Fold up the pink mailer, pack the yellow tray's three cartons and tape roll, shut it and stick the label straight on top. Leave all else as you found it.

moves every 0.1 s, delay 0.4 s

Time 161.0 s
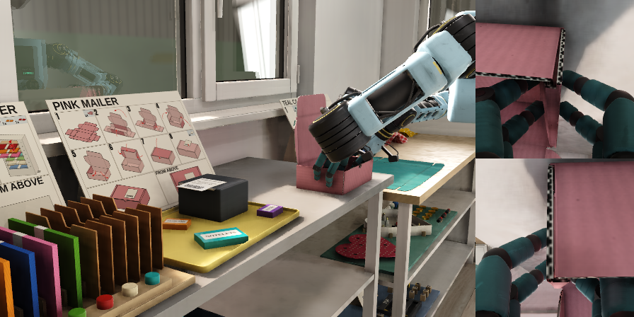C511 R584577622447577536443500418002t519493630i519511631m481512631r481493629e674528647 L557576575475592530444511418015t518511629i519480630m481483630r481510629e548532487

Li500518490
Lt500486493i500519490m500528484r500476485
Lt500485492i500520489m500529483r500475484
Li500521488m500530482r500474483
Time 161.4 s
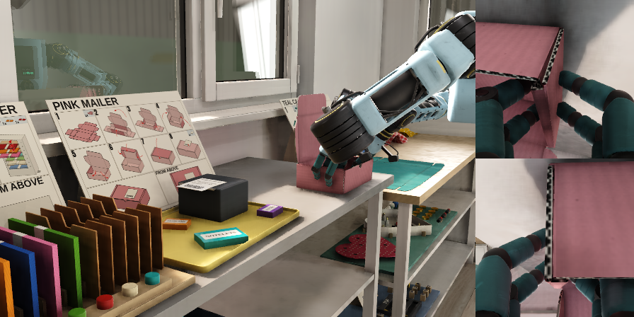C511 R584577622447577537443500418002t519493630i519511631m481512631r481493629e674528647 L557575575480591537442519421004t518508627i519488627m481487629r481506627e548531482

Lt500484491i500522486m500531480r500473481
Li500523486m500532479
Rt500525485m500463476r500539462 L502499501498499501500t500485492i500521488m500529482r500475484
L502499501495497503500t500488494i500518490m500526485r500478487
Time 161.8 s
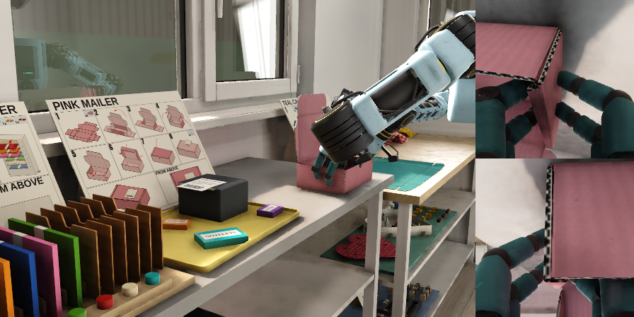C511 R584577622447577537443500418002t519493630i519511631m481512631r481493629e674528647 L557575575480591537441519421003t518508627i519488627m481487629r481506627e548531482

L502500502493496505500t500489495i500516492m500524487r500480489
L502500502491495506500t500490496i500514493m500523488r500482490
L502501502490495506500t500491496i500512494m500521489
L502500502490495506500i500511494m500520490r500482490
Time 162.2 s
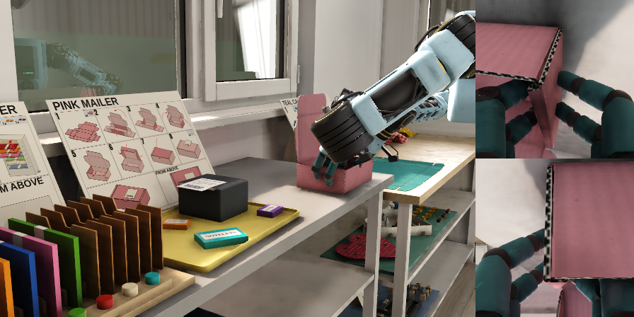C511 R584577622447577537443500418002t519493630i519511631m481512631r481493629e674528647 L557575575479591536442518421003t518508627i519488627m481487629r481507627e548531482

L502501502490495506500i500510495m500519490r500483490
L503501502490495506500t500491496m500518491
L502500502490495506500i500509496
Rm499463475r500539463 L502501502490495506500i500508496m500517492
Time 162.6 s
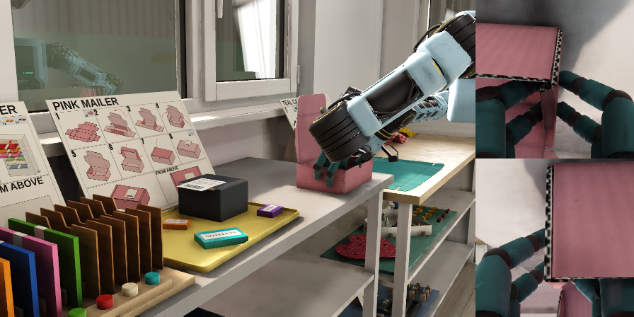C511 R584577622447577537443500418002t519493630i519511631m481512631r481493629e674528647 L557576575471593525445506416004t518509628i519489627m481488629r481507628e548532489

L502500501492496505500m500516492r500482490
hold
Rt500524486i499462473r500539464
Li500506497m500515493
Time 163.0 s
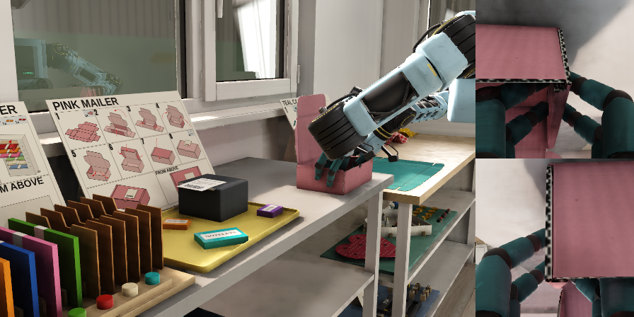C511 R584577622447577537443500418002t519493630i519511631m481512631r481493629e674528647 L558576576464592512450492414004t518510629i519489627m481488628r481508628e549533497

hold
hold
L500500500500500500500
hold
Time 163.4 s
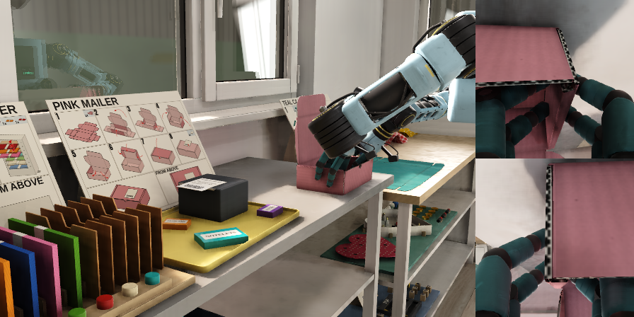C511 R584577622447577537443500418002t519492630i519511631m481512631r481493629e674528647 L558576576460592507452486413004t518510629i519489626m481489628r481509628e550533502

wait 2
Lt500492496i500505498m500512495r500485492
Lt500497498i500502499m500505498r500494497
Lt500501500i500499500m500499500r500501500
Ri499462473m499462474r499538465 Lt500503500i500497500m500497500r500503500
Lt500504500i500495500m500495500r500504500
Lt500511501i500489503m500489502r500512501
L501499499t500511502r500513502
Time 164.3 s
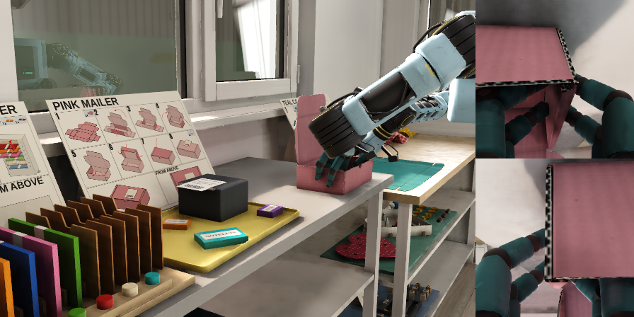C511 R584577622447577537443500418002t519492630i519511631m481512631r481493629e674528647 L558576576461592507452486413006t518511629i519489627m481488628r481509629e550533502

Li500493503r500509502
Li500496502m500497501
L500500499
Lm500499501r500501500
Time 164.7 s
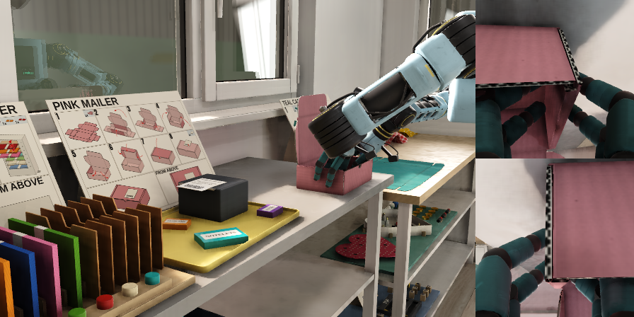C511 R584577622447577537443500418002t519492630i519511631m481512631r481493629e674528647 L558576576460592507452486413021t518519630i519482628m481481629r481517629e550533502

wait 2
L496498502504503503500
L491496505508506506500
L487494507511508508500
Rt501524487i499462472m499462473r499538466 L486494508512508509500
L487496507511507512500
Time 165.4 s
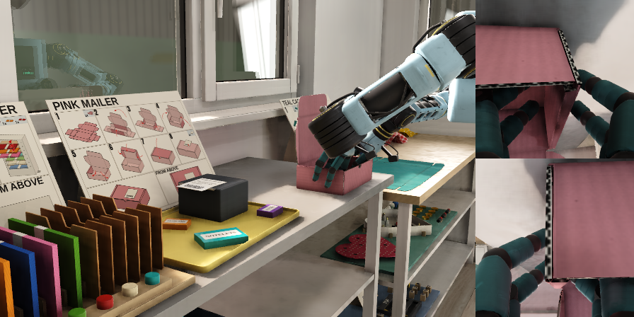C511 R584577622447577537443500418002t519492630i519511631m481512631r481493629e674528647 L558576576460592507452486413032t518524631i519476631m481476631r481524631e550533502

L488498507511506516500
L490499506510504519500
L491500506510503521500
L493502505509502521500
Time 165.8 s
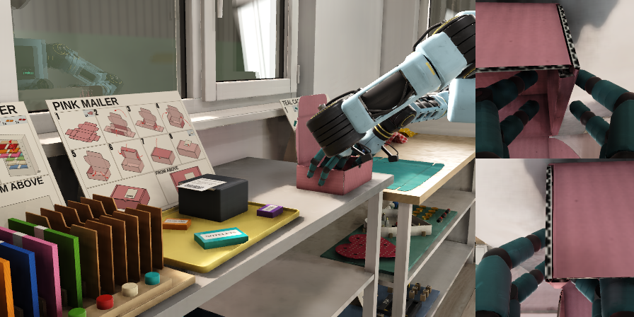C511 R584577622447577537443500418002t519492630i519511631m481512631r481493629e674528647 L554575578454587519447491416032t518524631i519476631m481476631r481524631e548532498

L495504503509502520500
L498504502507502515500
L500502500
hold
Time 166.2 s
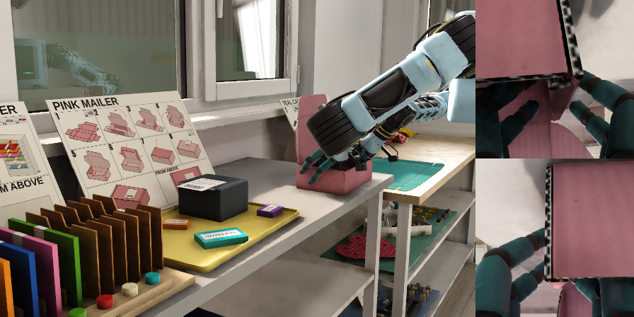C511 R584577622447577537443500418002t519492630i519511631m481512631r481493630e674528647 L550574581439573532444490418032t518524631i519476631m481476631r481524631e548532496

hold
hold
R500500499500500500500
Ri499462472m499462473r499538467
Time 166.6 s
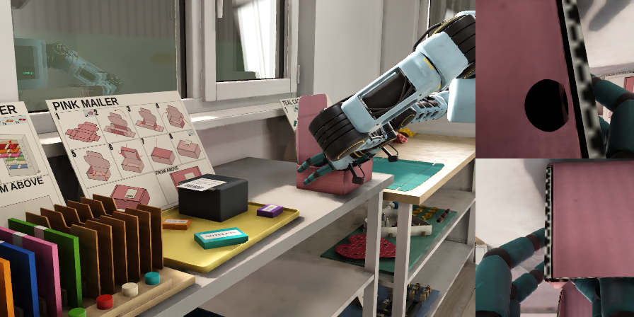C511 R584577622447577537443500418002t519492630i519511631m481512631r481493630e674528647 L548575583428557539445486418032t518524631i519476631m481476631r481524631e549534496

hold
hold
R500499499500500500500
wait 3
Rt500518491i499469480m499469481r499531477 L504494497504499492500t500506500i500493500m500494500r500507500
Rt500506497i500488495m500489495r500512494 L507489494507497484500t500518500i500481500m500482500r500518500
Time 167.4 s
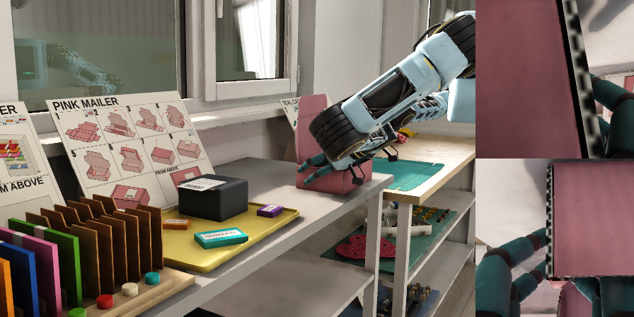C511 R584576622448577536443500418002t519492630i519511631m481512631r481493630e674528647 L548575583428557539445486418032t518524631i519476631m481476631r481524631e549534496

Rt500499500i500501500m500501500r500499500 L512482491503497480500t500529500i500471500m500471500r500529500
R501498499t500497500i500503500m500503500r500497500 L515478489497498480500t500535500i500464500m500464500r500536500
R503490498500500499500t500495500i500505500m500505500r500496500 L518473488490499480500t500535493i500461492m500461492r500539492
R506480497500500498500t500486500i500512500m500513500r500487500 L519469486487500479500t500538483i500459483m500459483r500541483
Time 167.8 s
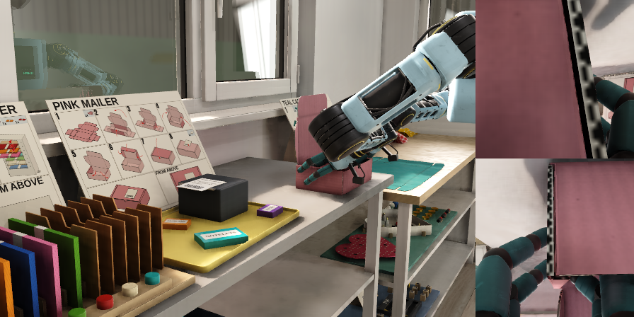C511 R583576622448577536443500418003t519492631i519511631m481512631r481492630e674528647 L549574582430559540444490417038t518528631i519473631m481473631r481527631e549533495

R507472495499499497500m500511500 L516465479484500476500m500471484
R508468494498498496500t500492500i500506500m500505500 L511462470482500473500e486477499
R508467493497498496500 L499459456481500471500e479460483
R510467495495498495500 L487459446481500471500e476445465
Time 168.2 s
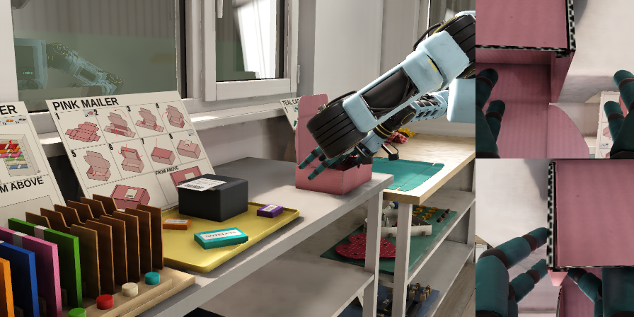C511 R584575622448578536443500418012t519487631i519516631m481516631r481488630e674528647 L554567578445576535446500416111t518570628i519431629m481432629r481568629e548532492

R518471501486496492500 L470465441483500474500e484450452
R529474507477494489500 L457472441485500477500m500499499e495463449
R540477510469493487500 L447478442487500480500e503475452
R547477510465492487500 L443481443488500482500e505474459
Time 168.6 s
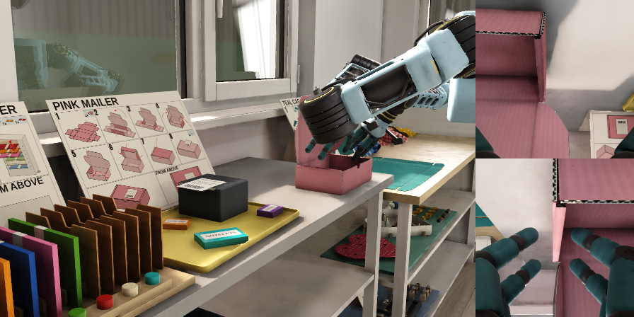C511 R587564620451581533445500417031t519477631i519524632m481523631r481477631e673524649 L557554567472594518446500416111t518590616i519410616m481409616r481591616e543524491

R549477510463492487500 L441483443488500483500e504473469
R544477510464493488500 L440484443488499484500e503475478
R529483508474495492500 L440484443489499484500e501474487
R514490504485497496500 L440484443489500484500e499470494
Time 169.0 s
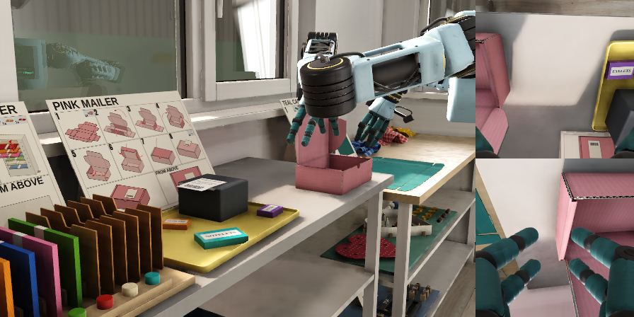C511 R597556622460592507449485415031t519477631i519524632m481523631r481477631e684512653 L543545547498600502445501416111t518590616i519409616m481408615r481591615e540510474

L440484443489500484500e496468503
Re499501500 L440485443488500485500e494461514
L441486443488500485500e492454528
L444485445489500486500e492454541
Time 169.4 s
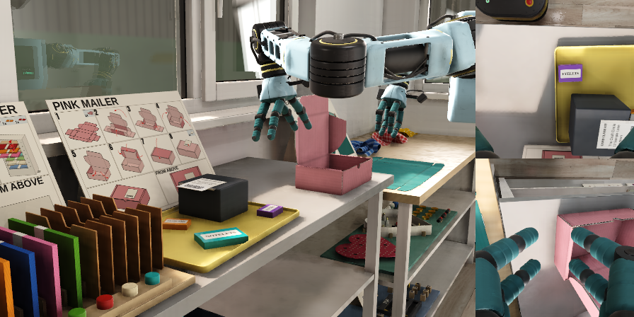C511 R611549624472591471452460422031t519477631i519524632m481523631r481477631e701495650 L523540528518598489445501416111t518590616i519409616m481408615r481591615e541502464

L459485459492499492500e494465537
L478488477
L493494491
hold
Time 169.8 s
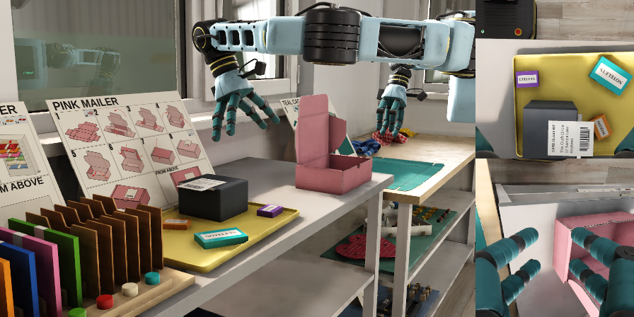C511 R611549624474591468452459422031t519477631i519524632m481523631r481477631e702494649 L503536509538590477445502417111t518590616i519409616m481408615r481591615e539489468

hold
L497511488500487508500t500493504i500507504m500507504r500494503
L493523477501474516500t500487508i500513508m500513508r500488507
L491532467502463521500t500487508i500513508m500513508r500487508
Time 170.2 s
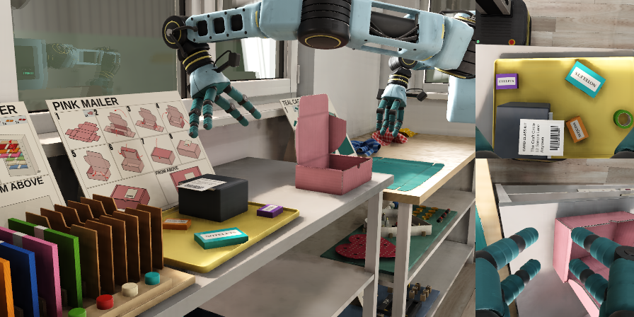C511 R611549624474591468452458422031t519477631i519524632m481523631r481477631e702495649 L495532501543586474446501416111t518590616i519409616m481408615r481591615e538481477

L491533465502460523500t500488508i500512508m500512508r500488508
L491534465502460523500t500488508i500512508m500511508r500488508
L491534467502460523500t500488506i500512507m500512508r500488508
L491534467503460523500t500487503i500513504m500514505r500487505
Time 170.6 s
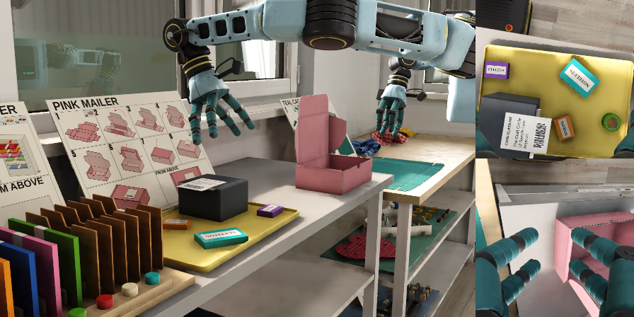C511 R611549624474591467452458423031t519477631i519524632m481523631r481477631e702495649 L494537497537591480462495408111t518581622i519417621m481417620r481584620e539481472

L491532469503462522500t500487501i500513502m500516503r500486503
L495522478502474516500t500488500i500511501m500513501r500488501
L498511489t500489500i500513500m500512500r500488500
L500502497500496503500t500496500i500512500m500511500r500489500
